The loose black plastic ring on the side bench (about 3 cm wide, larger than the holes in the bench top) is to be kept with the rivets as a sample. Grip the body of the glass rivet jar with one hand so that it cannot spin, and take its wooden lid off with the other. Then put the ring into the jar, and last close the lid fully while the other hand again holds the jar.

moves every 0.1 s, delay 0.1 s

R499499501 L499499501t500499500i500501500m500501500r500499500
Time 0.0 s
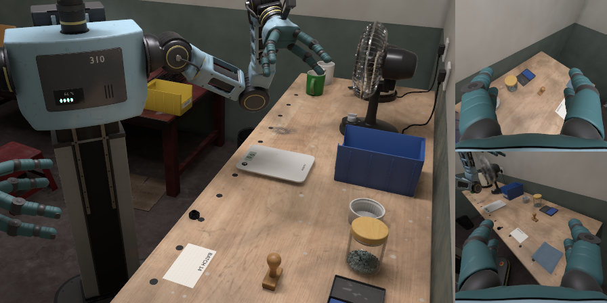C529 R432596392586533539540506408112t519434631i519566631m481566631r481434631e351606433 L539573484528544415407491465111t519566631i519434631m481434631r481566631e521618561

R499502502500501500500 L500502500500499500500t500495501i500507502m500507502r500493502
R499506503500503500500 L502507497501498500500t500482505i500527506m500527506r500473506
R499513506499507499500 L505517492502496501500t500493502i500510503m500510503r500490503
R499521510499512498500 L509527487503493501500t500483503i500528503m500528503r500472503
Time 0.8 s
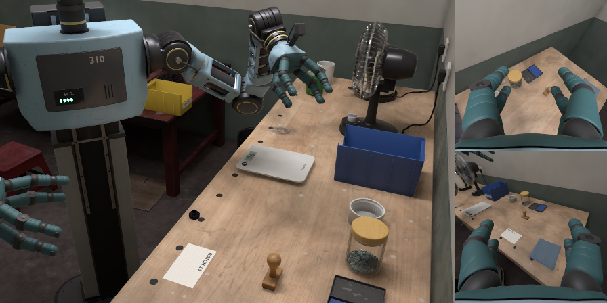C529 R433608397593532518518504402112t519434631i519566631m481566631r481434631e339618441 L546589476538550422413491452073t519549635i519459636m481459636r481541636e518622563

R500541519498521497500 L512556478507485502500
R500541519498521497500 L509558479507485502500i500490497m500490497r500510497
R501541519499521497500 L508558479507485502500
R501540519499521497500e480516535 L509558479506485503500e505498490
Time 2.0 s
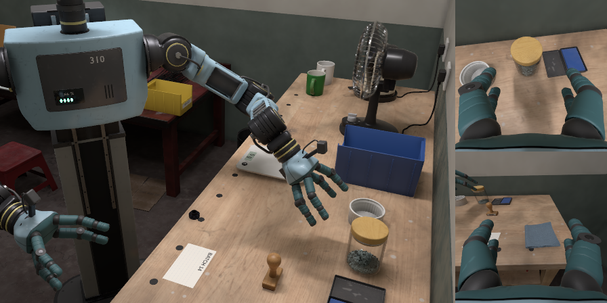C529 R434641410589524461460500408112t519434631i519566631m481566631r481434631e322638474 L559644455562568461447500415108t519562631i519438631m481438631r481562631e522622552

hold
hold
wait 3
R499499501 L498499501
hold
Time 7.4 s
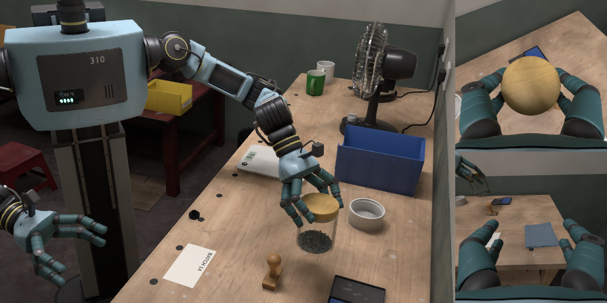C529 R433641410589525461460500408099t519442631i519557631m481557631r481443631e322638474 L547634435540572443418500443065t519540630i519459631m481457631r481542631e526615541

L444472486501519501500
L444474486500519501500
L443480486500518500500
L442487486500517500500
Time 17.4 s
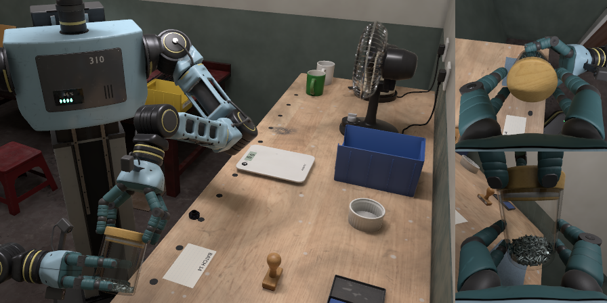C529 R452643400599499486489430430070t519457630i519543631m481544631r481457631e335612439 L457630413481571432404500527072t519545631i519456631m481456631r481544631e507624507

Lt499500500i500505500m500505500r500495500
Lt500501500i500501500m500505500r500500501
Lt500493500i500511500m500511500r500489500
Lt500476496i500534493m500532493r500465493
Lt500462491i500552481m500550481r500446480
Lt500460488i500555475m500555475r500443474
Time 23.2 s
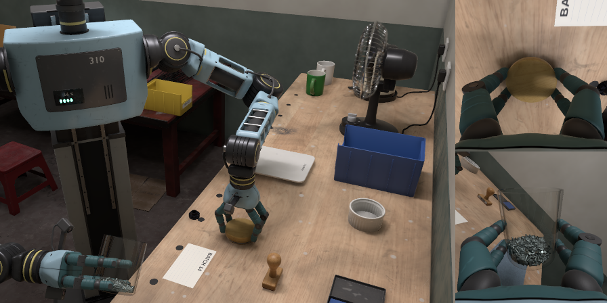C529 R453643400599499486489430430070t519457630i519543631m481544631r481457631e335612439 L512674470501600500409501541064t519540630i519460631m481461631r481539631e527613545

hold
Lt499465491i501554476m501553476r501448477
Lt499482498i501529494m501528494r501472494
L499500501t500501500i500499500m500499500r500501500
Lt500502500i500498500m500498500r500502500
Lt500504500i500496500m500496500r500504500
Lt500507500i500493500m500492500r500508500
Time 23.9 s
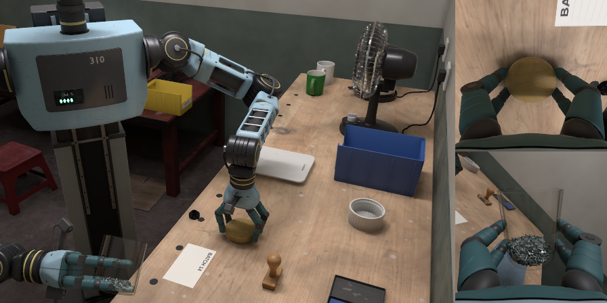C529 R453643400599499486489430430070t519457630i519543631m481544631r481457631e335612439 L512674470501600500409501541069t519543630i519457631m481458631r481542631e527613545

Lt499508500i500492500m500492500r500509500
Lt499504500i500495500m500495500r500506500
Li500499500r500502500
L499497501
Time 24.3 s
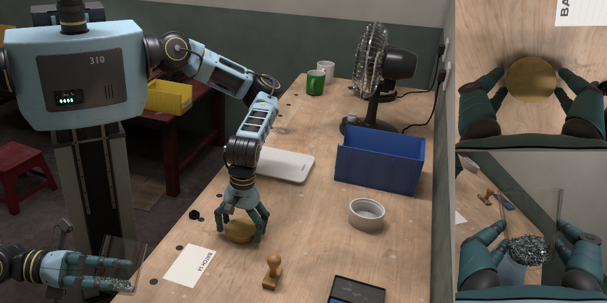C529 R453643400599499486489430430070t519457630i519543631m481544631r481457631e335612439 L512674470500600500409500541082t519549631i519451631m481451631r481549631e527613545

L499495501500500501500
L497488502
L495480503499500501500
L491474506497502502500
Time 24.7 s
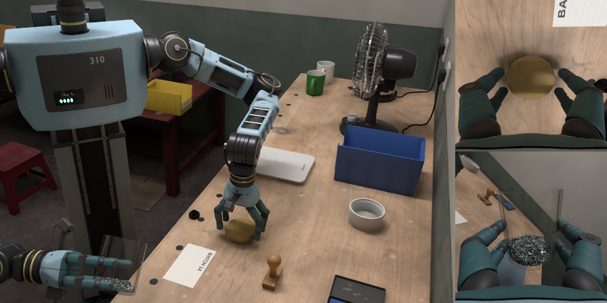C529 R453643400599499486489430430070t519457630i519543631m481544631r481457631e335612439 L511671470500600500409500541081t518549631i519451631m481451631r481549631e527613545

L488473509495504503500
L485477511492507505500
L482482513489510508500
L480486515487512509500
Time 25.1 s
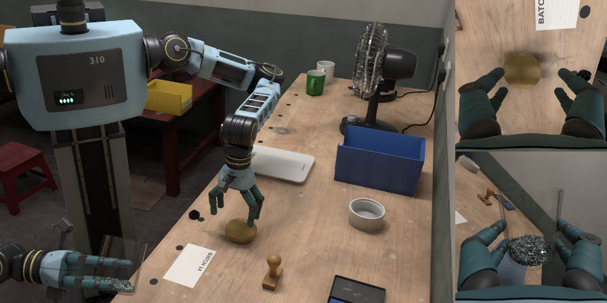C529 R453643400599499486489430430070t519457630i519543631m481544631r481457631e335612439 L507663473495600492411499546081t518549631i519451631m481451631r481549631e529607550

L479487516486513510500
L477490517486514511500
L476493517486514511500
L476496517486514512500
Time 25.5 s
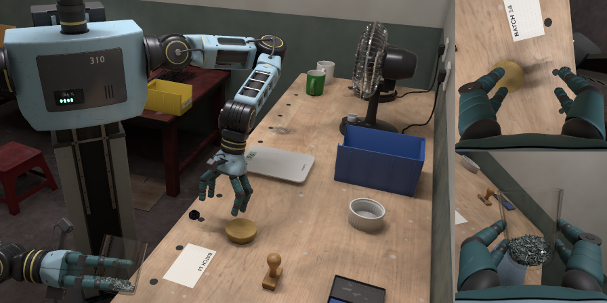C529 R453643400599499486489430430070t519457630i519543631m481544631r481457631e336612439 L499658478481596477420499560081t518549631i519451631m481451631r481549631e531590561

L476500517487513513500
L477503517488513514500
L477505517488513514500
L478506516488512513500
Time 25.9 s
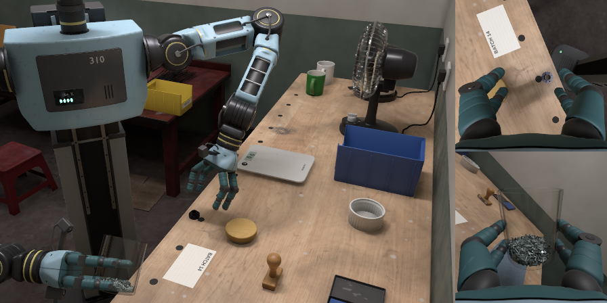C529 R453643400599499486489430430070t519457630i519543631m481544631r481457631e336612439 L490658484462587468432498573081t518549631i519451631m481451631r481549631e529573565

L480506515489511512500
L484504512492509509500
L488503508494506506500
L493501505497504504500
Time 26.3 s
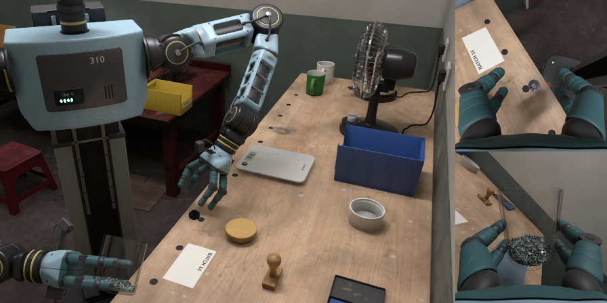C529 R453643400599499486489430430070t519457630i519543631m481544631r481457631e336612439 L483660488447576463442499582081t518549631i519451631m481451631r481549631e528571567

hold
hold
L499500501
hold
Lt500497501i500501500r500499500
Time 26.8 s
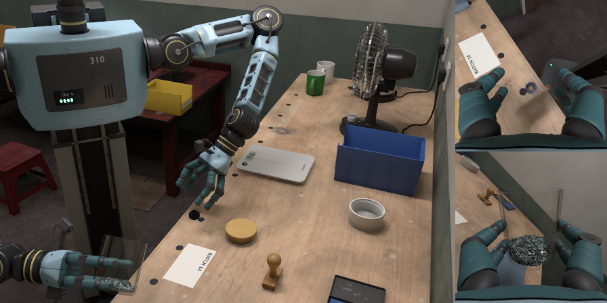C529 R453643400599499486489430430070t519457630i519543631m481544631r481457631e336612439 L481661489444574463444499583081t518549631i519451631m481451631r481549631e528572568

L499500501t500487501i500512500m500511500r500488500
L498502501
L497506500t500489500i500512500m500511500r500488500
L496510499499500499500t500490500i500511500m500511500r500488500
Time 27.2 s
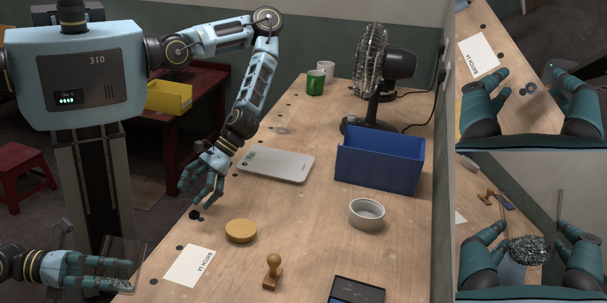C529 R453643400599499486489430430070t519457630i519543631m481544631r481457631e336612439 L481661489444574463444499583061t518538632i519460631m481459631r481540631e528573567

L495513499t500495500i500505500m500505500r500495500
L495515499t500495500i500505500m500505500r500495500
L495515499500499499500t500499500i500501500m500501500r500499500
L497514499t500493498i500510498m500510498r500490498
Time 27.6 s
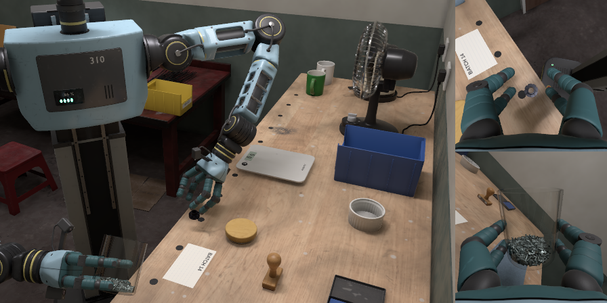C529 R453643400599499486489430430070t519457630i519543631m481544631r481457631e336612439 L480666488444574462444500583047t518531632i519467631m481466631r481533631e529577566

L498512501t500499500i500501500m500501500r500499500
L499510501t500493498i500510498m500510498r500490498
L499507501t500503500i500498500m500499500r500502500
L499504501
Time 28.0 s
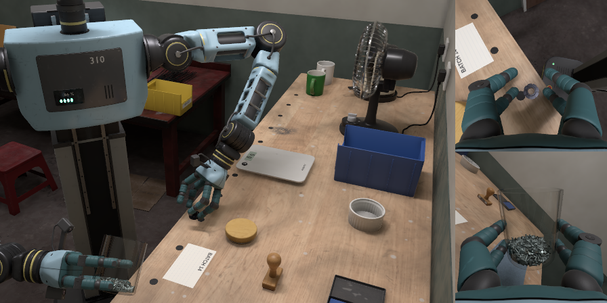C529 R453643400599499486489430430070t519457630i519543631m481544631r481457631e336612439 L479671488445575462444500583037t518526630i519473630m481472631r481527630e530582565

L499502501t500504501i500496501r500504501
hold
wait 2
Lt500493500i500507500m500507500r500493500
Lt500488500i500512500m500511500r500488500
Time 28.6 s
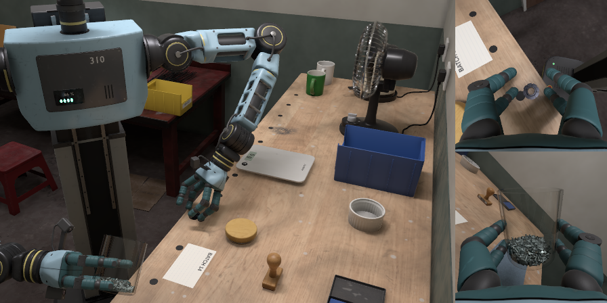C529 R453643400599499486489430430070t519457630i519543631m481544631r481457631e336612439 L479672488445575462444500583044t518530631i519470631m481470631r481530631e530583565

Lt500488500i500512500m500511500r500488500
Li500511500m500511500r500489500
Lt500497499i500506499m500505499r500495499
Lt500497499i500505498m500506499r500494498
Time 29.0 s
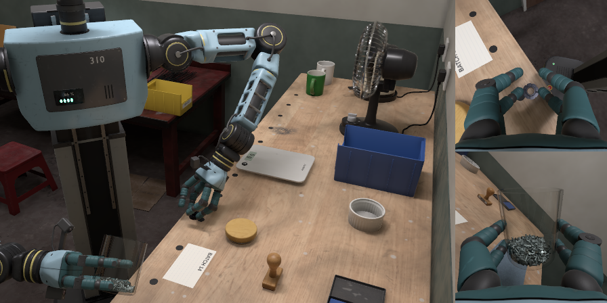C529 R453643400599499486489430430070t519457630i519543631m481544631r481457631e336612439 L479672488445575462444500583020t518518631i519481631m481480631r481519631e530583565

Lm500505498
Lt500498499
hold
Lt500498499i500503499m500506498r500494498
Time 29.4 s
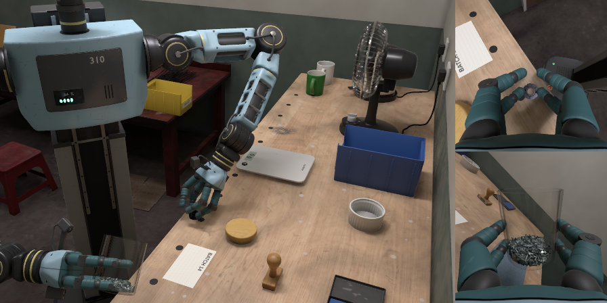C529 R453643400599499486489430430070t519457630i519543631m481544631r481457631e336612439 L479672488445575462444500583013t518515630i519486629m481482630r481518631e530583565

Lt500498500i500502500
Li500502500m500505499
Lr500496499
Lt500499500i500501500m500505499r500495499
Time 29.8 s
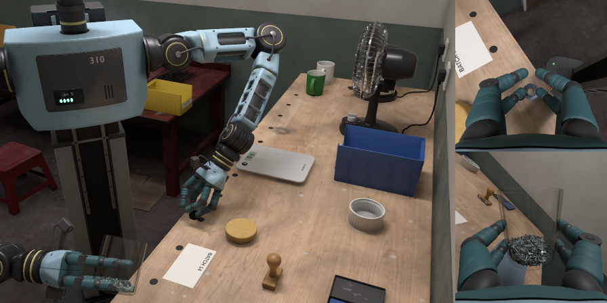C529 R453643400599499486489430430070t519457630i519543631m481544631r481457631e336612439 L479672488445575462444501583009t518513630i519488629m481484630r481515630e530583565

Lt500499500i500501500
Li500501500
Lt500499500i500501500
hold
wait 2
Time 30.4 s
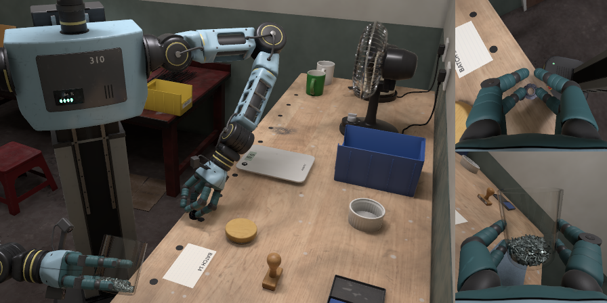C529 R453643400599499486489430430070t519457630i519543631m481544631r481457631e336612439 L479672488445575462444500583005t518512630i519490629m481484630r481515630e530583565

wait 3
L500497500
L502491499
R499498500499500500500 L504481496499500501500
R499497500497500501500 L505473492499500502500
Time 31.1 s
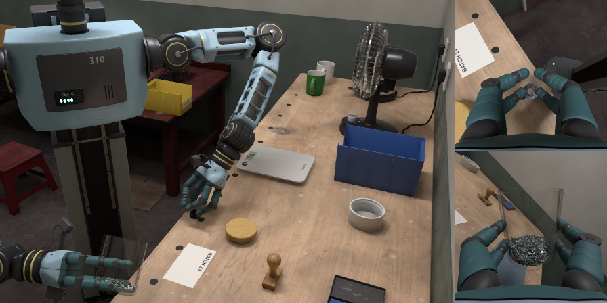C529 R453643400599499486489430430070t519457630i519543631m481544631r481457631e336612439 L480670487445575462444500583005t518512630i519490629m481484630r481515630e530582565

R499496499495500502500 L504466484498498503500
R498496498493500502500 L500462476496495506500
R498495497490500503500e501493496 L495462467493491509500
R498495497489500503500e501492496 L490463460490488511500
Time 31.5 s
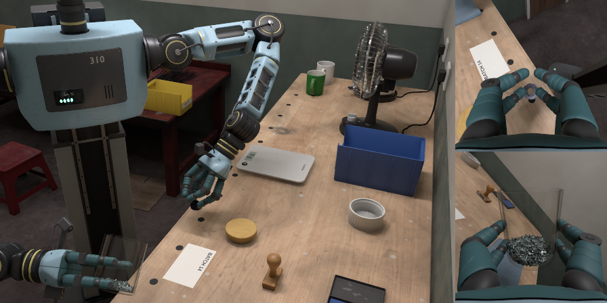C529 R453643399599500486491425435070t519457630i519543631m481544631r481457631e335612439 L481657480443571458440500580005t518512630i519490629m481484630r481515630e529577566

R498494498488500503500 L486465455489486512500
R498493498488500503500 L484467454488486512500
R498493498487500504500 L482469455487485512500
R498493498488500504500e500491496 L481471456486485511500
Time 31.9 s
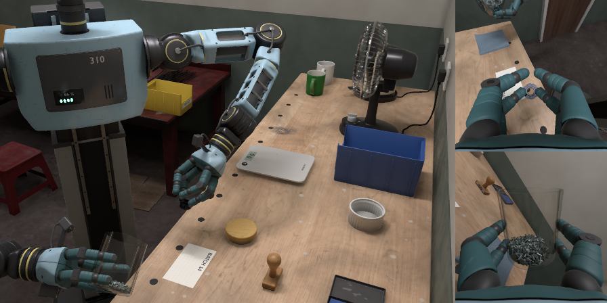C529 R452641398599502486494416447070t519457630i519543631m481544631r481457631e335609438 L477645464443556440428501569005t518512630i519490629m481484630r481515630e530582564

R499493498489500503500e501491496 L480473459486486511500
R499494499491500502500 L480475462486487510500
R499495500493500502500 L478476463486487510500e491556483
R498496500495500502500 L478476461485487509500e478577485
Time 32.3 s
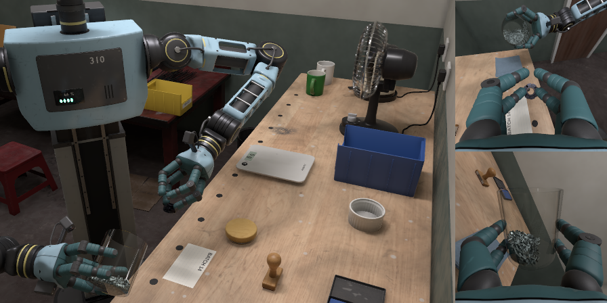C529 R452639397599504486497409459070t519457630i519543631m481544631r481457631e335607437 L471635448449538423417501556005t518512630i519490629m481484630r481515630e531595559

L481479460484485509500e461592486
L483485460484483509500
L484491463485483508500e430587485
L485495467486485507500e424572486
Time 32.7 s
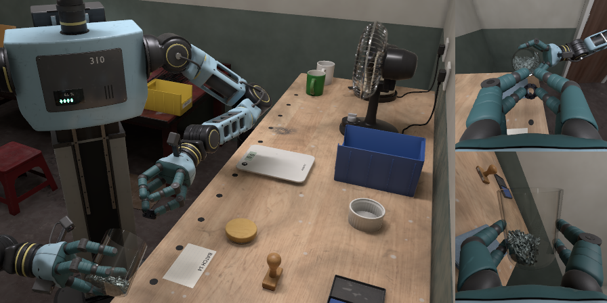C529 R452639396599505486499408462070t519457630i519543631m481544631r481457631e334606437 L463628433460517410409501541005t518512630i519490629m481484630r481515630e520624553

L487497475489489505500e433551489
L490499484492492503500
L494499491495495501500
L497500497
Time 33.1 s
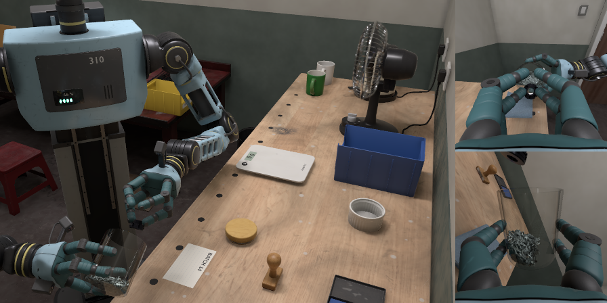C529 R452639396599505486499408461070t519457630i519543631m481544631r481457631e334606437 L460627424471503404404500529005t518512630i519490629m481484630r481515630e497644548

hold
hold
hold
hold
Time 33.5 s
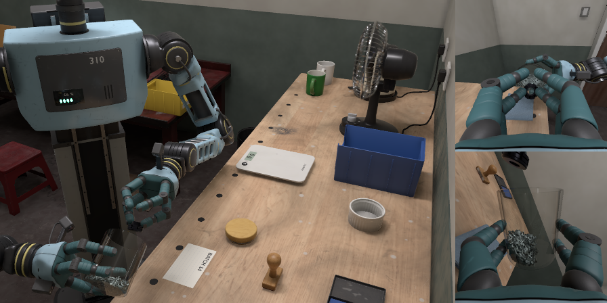C529 R452639396599505486499408461070t519457630i519543631m481544631r481457631e334606437 L459627423472502404404501528005t518512630i519490629m481484630r481515630e494646548

L499500498
L498502495e493503494
L497505489500500501500e487506489
L495507484e484507485
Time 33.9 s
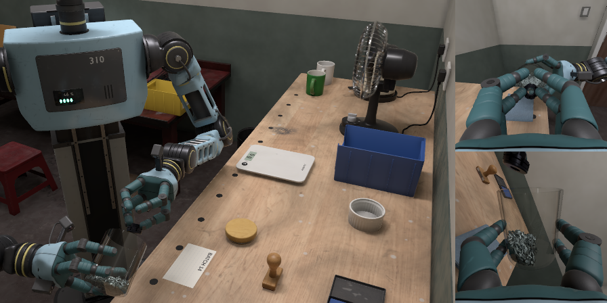C529 R452639396599505486499408461070t519457630i519543631m481544631r481457631e334606437 L459627422472502404404500528005t518512630i519490629m481484630r481515630e493646547

L494508482e483507483
L495508483e484505484
L496507487
L497505491
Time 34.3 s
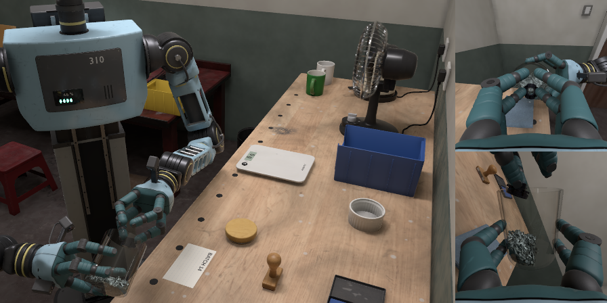C529 R452639396599505486499408461070t519457630i519543631m481544631r481457631e334606437 L457631415472502404404500528005t518512630i519490629m481484630r481515630e487649541

L498503495e492502494
L499502497
L499501499500499500500
L499500501
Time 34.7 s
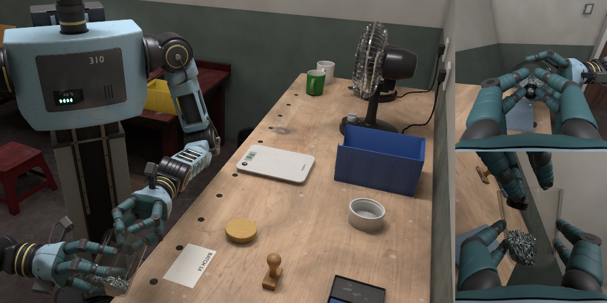C529 R452639396599505486499408461070t519457630i519543631m481544631r481457631e334606437 L457632412472502404404500528005t518512630i519490629m481484630r481515630e484649539

hold
hold
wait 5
Lt500502500i500498500m500502499r500498499
Lt500507501i500493501m500498500r500503500
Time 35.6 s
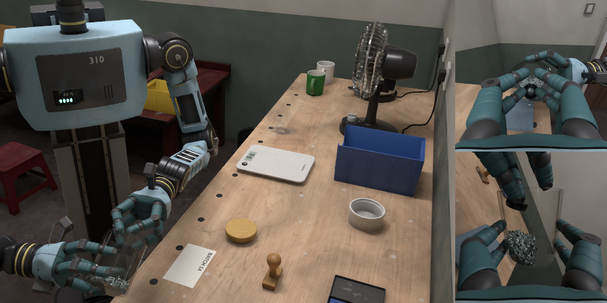C529 R452639396599505486499408461070t519457630i519543631m481544631r481457631e334606437 L456632412473502404404500527005t518512630i519490629m481484630r481515630e483650539

Lt500510501i500489502m500494501r500507501
Lt500509501i500490502m500494501r500507501
Lm500494501r500506501
Lm500495501r500506501
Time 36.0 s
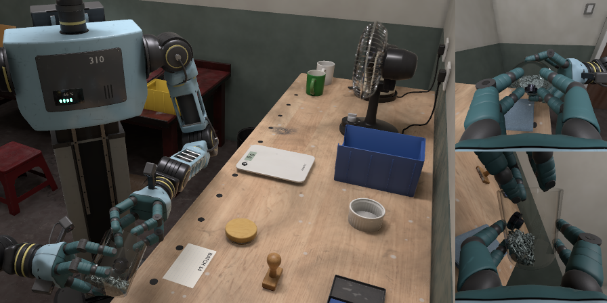C529 R452639396599505486499408461070t519457630i519543631m481544631r481457631e334606437 L456632412473502404404500527024t518521631i519480631m481481630r481519630e483650539

Lm500495501
L500500501m500494501r500506501
Lr500506501
Lm500494501
